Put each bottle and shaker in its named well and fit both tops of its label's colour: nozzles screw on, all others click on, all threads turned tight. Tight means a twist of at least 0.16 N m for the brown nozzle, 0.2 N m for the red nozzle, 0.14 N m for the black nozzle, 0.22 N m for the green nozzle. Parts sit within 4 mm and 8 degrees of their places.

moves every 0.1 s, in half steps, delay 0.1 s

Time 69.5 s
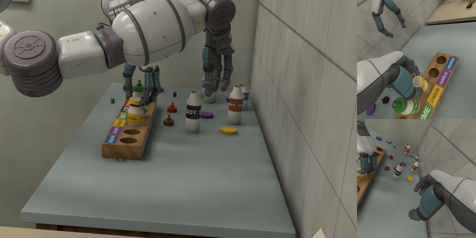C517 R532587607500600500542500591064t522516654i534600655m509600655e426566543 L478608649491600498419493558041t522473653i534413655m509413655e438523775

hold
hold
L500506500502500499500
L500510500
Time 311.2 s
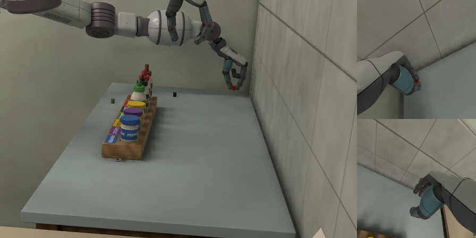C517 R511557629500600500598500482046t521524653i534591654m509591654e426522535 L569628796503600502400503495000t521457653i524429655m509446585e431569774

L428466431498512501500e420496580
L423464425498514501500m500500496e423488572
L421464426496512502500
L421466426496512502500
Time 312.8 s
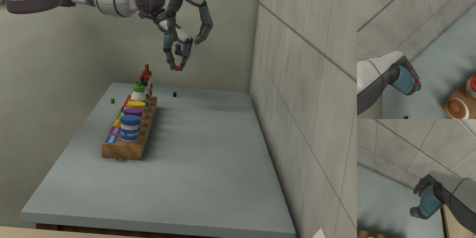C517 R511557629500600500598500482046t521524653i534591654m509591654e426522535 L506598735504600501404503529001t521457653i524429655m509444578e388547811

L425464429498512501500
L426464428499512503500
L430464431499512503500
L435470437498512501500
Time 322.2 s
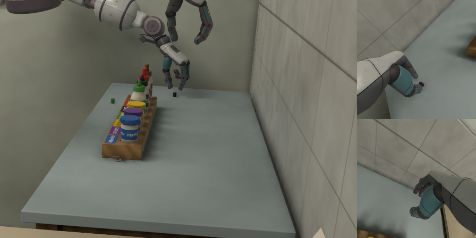C517 R511557629501600500598500482046t521524653i534591654m509591654e426522535 L508629782503600499410503543012t521464653i523418655m509446593e379540815

L500532496
L501538497
L500528500
L499516498
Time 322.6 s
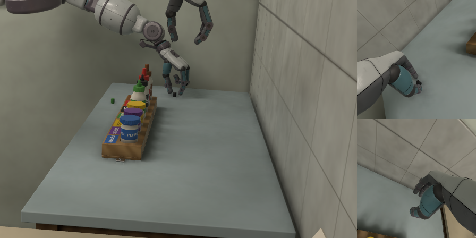C517 R511557629500600500598500482046t521524653i534591654m509591654e426522535 L508634782503600499410503543012t521464653i523418655m509446593e380542814

hold
hold
L500502500t500498500i500503500
Lt500495500i501506500
hold
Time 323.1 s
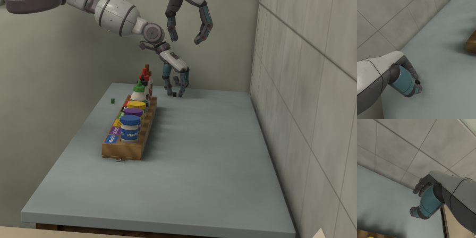C517 R511557629501600500598500482046t521524653i534591654m509591654e426522535 L508636782503600499410503543012t521464653i523419655m509446593e380543814

Lt500494500i501506500
Lt500494500i501506500
Lt500494500
Lt500497499i500503499
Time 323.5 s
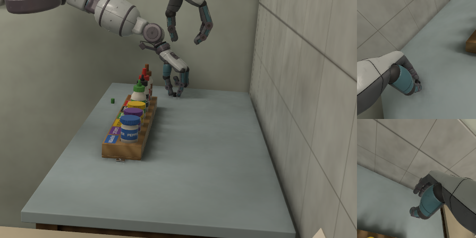C517 R511557629501600500598500482046t521524653i534591654m509591654e426522535 L508636782503600499410503543003t521459654i524426656m509446593e380543814

Lt501494498i501506498m500500499
L500500500t501491497i501510497m500501496
L500480500
L501456497t501491497i501509497m500500496
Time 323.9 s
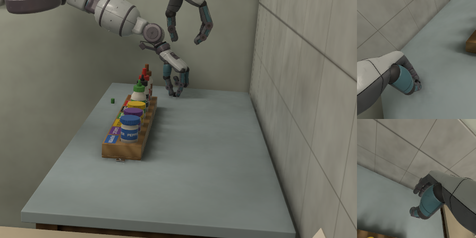C517 R511557629500600500598500482046t521524653i534591654m509591654e426522535 L508636782502600499410503543000t521457653i524428655m509446592e380543814

L497428490500502500500m500500496
L492414480500504500500t501491497m500500496
L488406464500504500500m500500496
L484412448500504500500
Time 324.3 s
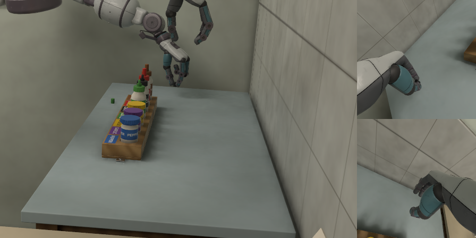C517 R511557629500600500598500482046t521524653i534591654m509591654e426522535 L507622780503600499410503544000t521457653i524429655m509446586e377537815

L478422432500506500500m500500496
L473434422498506501500
L470446412498506501500m500500496
L470456407
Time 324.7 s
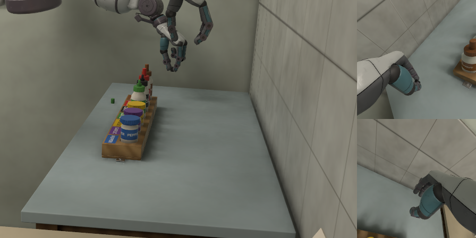C517 R511557629500600500598500482046t521524653i534591654m509591654e426522535 L503605766503600500412503547000t521457653i524429655m509446582e374529816

L468466404498504501500
L466472400498506501500m500498499
L465476399
L465480399501504502500
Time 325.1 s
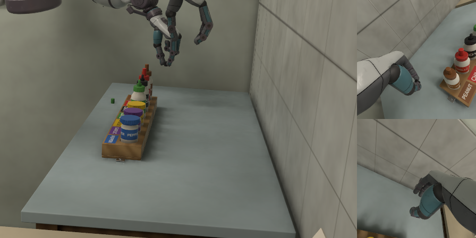C517 R511557629500600500598500482046t521524653i534591654m509591654e426522535 L498598748503600499413503550000t521457653i524429655m509446580e375530816

L468480399500506500500e529540491
L467480398498506501500e536542486
L467478398498506501500e541542483
L465480399
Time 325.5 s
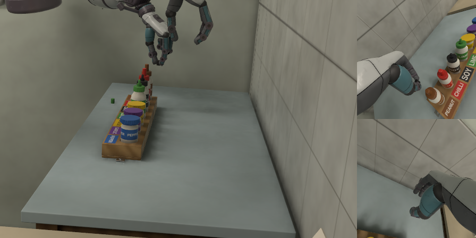C517 R511557629500600500598500482046t521524653i534591654m509591654e426522535 L491593727503600500415503553000t521457653i524429655m509444579e381538814

L465478399498504501500
L466478400498506501500
L468484408
L474490419500504500500
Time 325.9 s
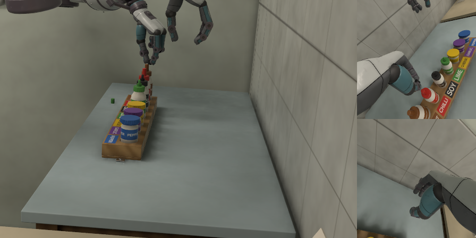C517 R511557629500600500598500482046t521524653i534591654m509591654e426522535 L483588702503600499417503556000t521457653i524429655m509444579e392549809

L480504440
L489516465500502500500
L494514485
hold
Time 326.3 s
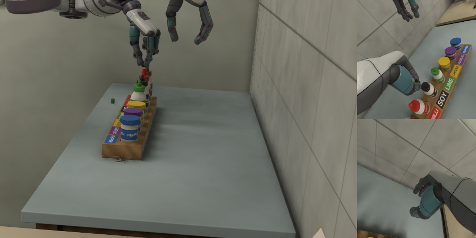C517 R511557629500600500598500482046t521524653i534591654m509591654e426522535 L479588689503600499418503557000t521457653i524429655m509444579e400558803

hold
hold
L500514500t502489497i502511496
L499526503t502483495i503517494
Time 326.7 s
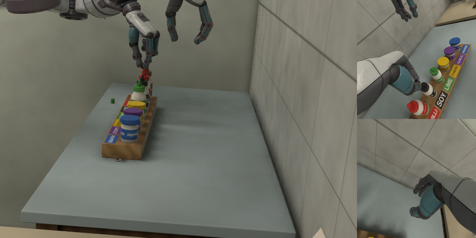C517 R511557629501600500598500482046t521524653i534591654m509591654e426522535 L479589688503600499418503557000t521457653i524429655m509444579e401558803

L499526503t502482494i503518493
L501518502t502481494i503519493
L500516500t503482494
L499514498
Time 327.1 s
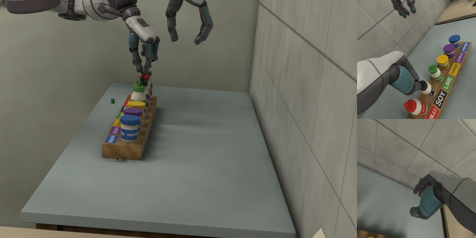C517 R511557629500600500598500482046t521524653i534591654m509591654e426522535 L479594689503600499418503557000t521456653i524429655m509444579e399559803

L499512498i503518493
L500510500
hold
hold
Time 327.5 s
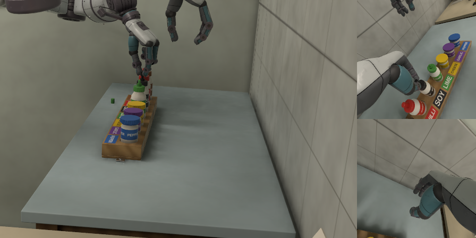C517 R511557629501600500598500482046t521524653i534591654m509591654e426522535 L479596688503600499418503558000t521456653i524429655m509444579e399560803

L500504500
hold
Lt502487496i502513495
Lt501496499i501504499
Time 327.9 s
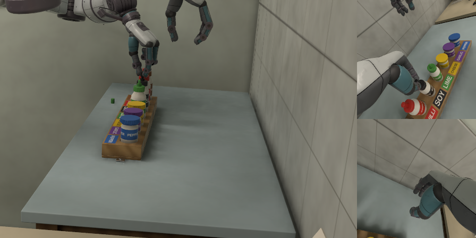C517 R511557629501600500598500482046t521524653i534591654m509591654e426522535 L479596688503600499418503557000t521456653i524429655m509444579e399560803

Lt500501500i500499500
hold
Lt500501500
Lt500501500i500500499
Lt500503500i499497500
Lt501506500i499494500m500501503
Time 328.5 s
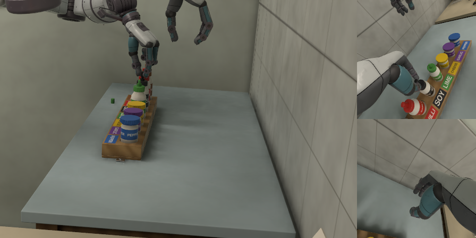C517 R511557629500600500598500482046t521524653i534591654m509591654e426522535 L479597688503600499418503557003t520458653i524427655m509444579e399560803

Li499493500m500502505
Lt501502500i500496500m500501509
L500498500m500500508
L500488500
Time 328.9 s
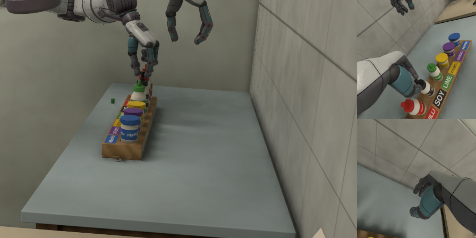C517 R511557629500600500598500482046t521524653i534591654m509591654e426522535 L479597688503600499418503557010t521464653i523421654m509446584e399560803

L498476501
L498472501m499500503
L499476503t500499500m499500504
L501484502t500496500i500504500
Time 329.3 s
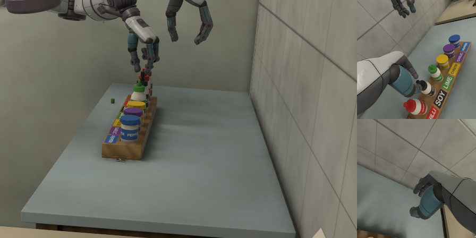C517 R511557629501600500598500482046t521524653i534591654m509591654e426522535 L479593689503600499418503557010t521463653i524421655m509445590e399559803

L500490500
Lt500496500i500504500
L500500500t500497500i500504500
Lt500497500i500504500
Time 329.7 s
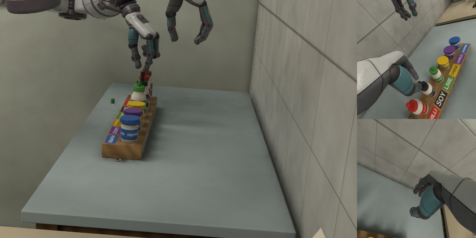C517 R511557629500600500598500482046t521524653i534591654m509591654e426522535 L479590689503600499418503557004t522459653i524424655m508445593e400558803

Lt500497500i501504500
Lt500497500i501504500
Lt500497500i501504500
Lt499497500i500504500
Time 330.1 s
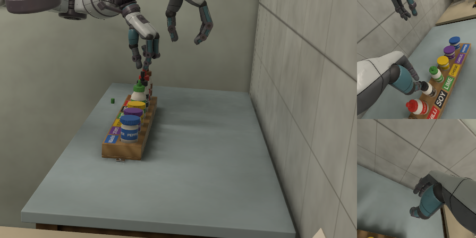C517 R511557629500600500598500482046t521524653i534591654m509591654e426522535 L479590689503600499418503557000t522456653i525429655m508445593e400558803

Lt499496500i500504500
L500506500i500504500
L500514500t500496500
L500522500t501500500i500501500
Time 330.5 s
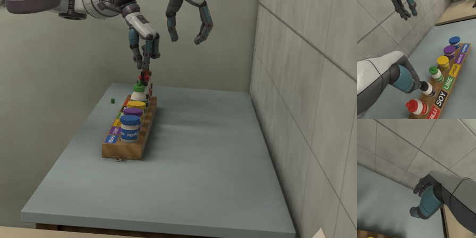C517 R511557629501600500598500482046t521524653i534591654m509591654e426522535 L479591689503600499418503557000t521452653i525433655m508445593e400558803

L500526500t501493498i501508498m501500498
L500528500t501492497i501509497m501501496
L501532502t501494498i501506498
L501532502i501505498m500500497
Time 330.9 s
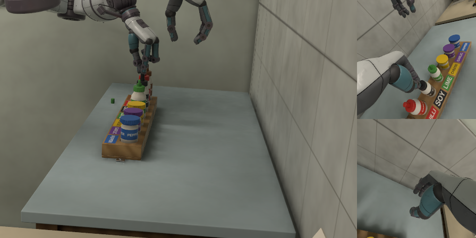C517 R511557629501600500598499482046t521524653i534591654m509591654e426522535 L479594688504600498418504557000t521452653i525436655m509445592e399559803

L499534503
L498536501
L498530501
L498510501
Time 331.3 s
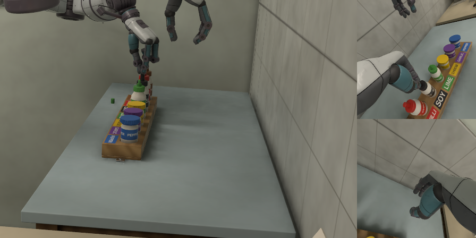C517 R511557629501600500598499482046t521524653i534591654m509591654e426522535 L479594689505600498418505557000t521453653i525437654m509446589e398559804

L498484501
L500460500t501492498e512486496
L500444500t501492498i501507498m500500499
L498460501t501491498m500500498
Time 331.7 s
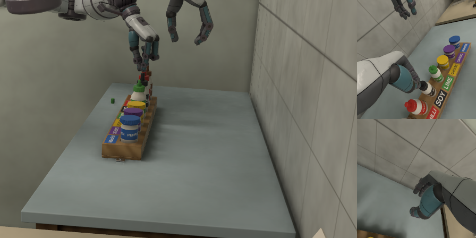C517 R512557629500600500598500482046t521524653i534591654m509591654e426522535 L479591689503600498418503557000t521451653i525436655m509445589e400558803

L500484500t501491497i501509497
Lt501490497i502510497
Lt501489496i502511496m500500499
Lt501488496i502512496m500500498
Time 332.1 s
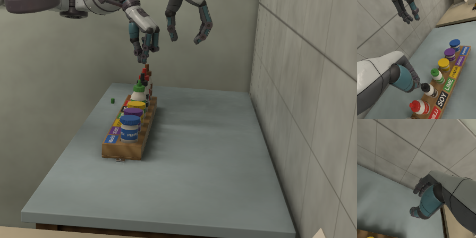C517 R511557629501600500598499482046t521524653i534591654m509591654e426522535 L479585689503600499418503557000t521450653i525435655m509445587e401557803

Lt501494498i501506498m500500496
L493504508t501497499i501503499m500500498
L484512526t501504499i500495500m500500502
L474524550500496500500t500512500i498486501m500500507
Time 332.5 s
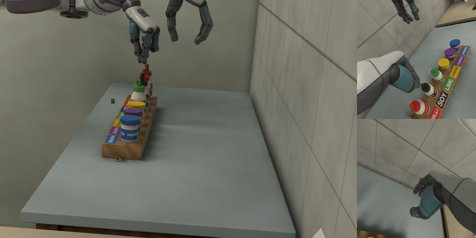C517 R511557629500600500598500482046t521524653i534591654m509591654e426522535 L478586689503600499418503557000t521451653i525435655m509445584e400556804

L465532570500494500500t500514500i498483500m500499508
L458538583500494500500i498487500m500500506
L454540589500494500500
L452542590500494500500
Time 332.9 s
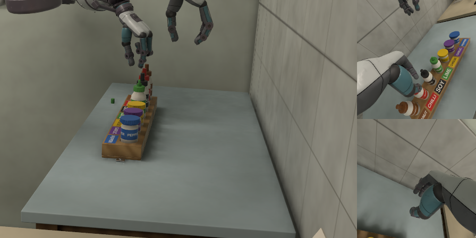C517 R511557629500600500598500482046t521524653i534591654m509591654e426522535 L471592703503600499416503555011t521463653i524420655m509445592e383541813

L453542592500492500500
L455544591498492501500e415384506
L454550589499492503500t500499500e430406496
L457558586501492502500e444428496
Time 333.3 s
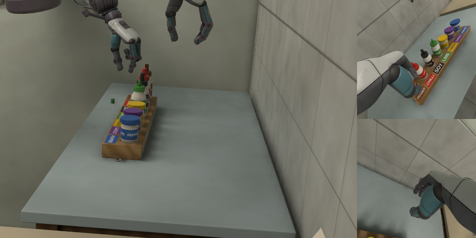C517 R511557629500600500598500482046t521524653i534591654m509591654e426522535 L461601722504600499414504550013t521465653i523419655m509446593e363513817

L458568580501494502500e459452494
L468572569500494500500
L472582555500494500500
L483578536501494502500
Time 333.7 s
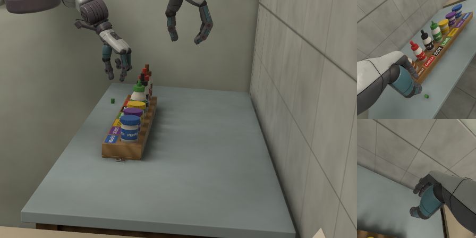C517 R511557629501600500598499482046t521524653i534591654m509591654e426522535 L453613737503600499412503547012t521464653i523419655m509446593e353502816

L491564518
L497540506
L498516501502498499500
L500502500
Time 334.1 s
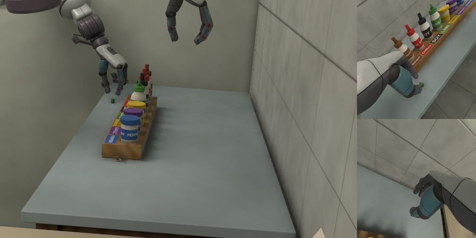C517 R511557629501600500598500482046t521524653i534591654m509591654e426522535 L449629743502600499410503544012t521464653i523419655m509446593e354508817

hold
hold
L502518499
L502534499
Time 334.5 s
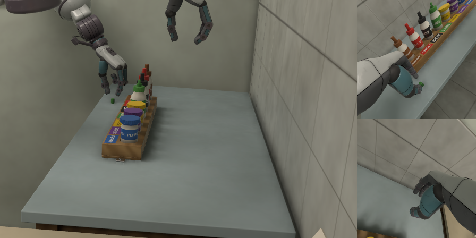C517 R511557629501600500598499482046t521524653i534591654m509591654e426522535 L449629743503600500410503543012t521464653i523419655m509446593e354509817

L502536499
L502526499
L499514498
hold
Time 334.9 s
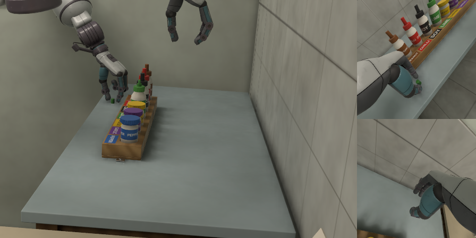C517 R511557629500600500598500482046t521524653i534591654m509591654e426522535 L450635743503600500410503543012t521464653i523419655m509446593e357514818

hold
Li500502500
Lt500496500i500505500
Li500505500
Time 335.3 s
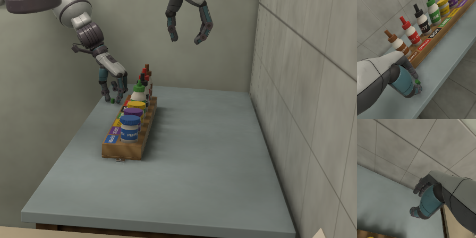C517 R511557629501600500598500482046t521524653i534591654m509591654e426522535 L449636743503600500410503543012t521464653i523419655m509446593e357515818

Li500505500
Lt500497500i501506500
Lt500497500i501506500
hold
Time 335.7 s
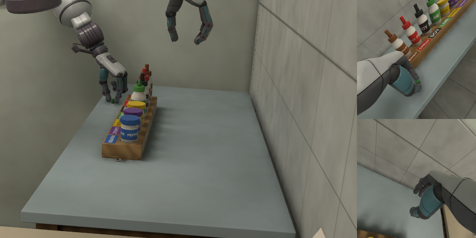C517 R511557629500600500598500482046t521524653i534591654m509591654e426522535 L450636743503600500410503543004t521460653i524426655m509446593e357515818

Lt500501500
Lt500498499i500505498
Lt501494498i501508497m500500496
L500498500t501490498i501509497
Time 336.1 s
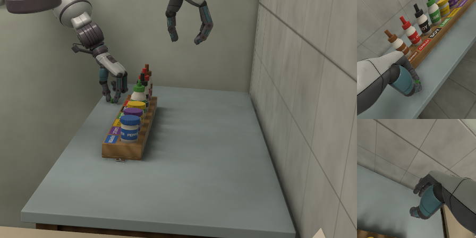C517 R511557629500600500598500482046t521524653i534591654m509591654e426522535 L450636743503600500410503543003t521460653i524429655m509446593e357515818

L500480500
L501458497498502501500t501491498m500500496
L503434492m500500496
L505420484500504500500m500500496
